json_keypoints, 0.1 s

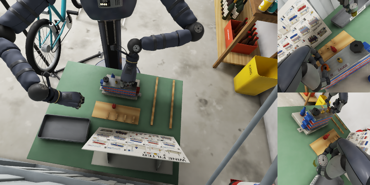R 511 -249 914, 0 0 -100, 0 100 0, 19, tips 15 24 124, 15 71 125, 6 45 63, -10 43 56, -22 42 51. L 442 16 926, -3 -2 -100, -91 42 2, 9, tips 17 -30 107, 18 -62 109, 7 -45 64, -10 -42 57, -22 -41 52. Camera 892 -66 1751, -41 16 -90, 21 97 8
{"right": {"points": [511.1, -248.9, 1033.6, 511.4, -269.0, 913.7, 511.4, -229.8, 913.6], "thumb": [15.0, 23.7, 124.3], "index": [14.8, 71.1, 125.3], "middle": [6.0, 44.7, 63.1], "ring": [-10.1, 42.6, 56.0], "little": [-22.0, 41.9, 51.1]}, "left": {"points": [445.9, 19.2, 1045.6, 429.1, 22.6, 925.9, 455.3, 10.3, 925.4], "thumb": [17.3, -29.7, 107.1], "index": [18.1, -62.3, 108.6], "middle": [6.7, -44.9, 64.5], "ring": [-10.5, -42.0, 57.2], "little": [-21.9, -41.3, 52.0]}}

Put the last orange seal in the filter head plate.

{"right": {"points": [510.9, -248.7, 1034.0, 511.3, -261.1, 914.0, 511.3, -237.4, 913.9], "thumb": [15.4, 34.3, 122.0], "index": [16.1, 60.9, 122.6], "middle": [6.0, 44.8, 63.2], "ring": [-10.6, 42.1, 56.4], "little": [-21.6, 42.0, 51.3]}, "left": {"points": [445.8, 20.0, 1039.4, 433.3, 20.5, 919.6, 451.4, 12.0, 919.4], "thumb": [16.3, -31.9, 105.5], "index": [19.0, -56.7, 106.2], "middle": [6.7, -44.9, 64.4], "ring": [-10.2, -41.9, 57.5], "little": [-21.4, -40.9, 52.2]}}
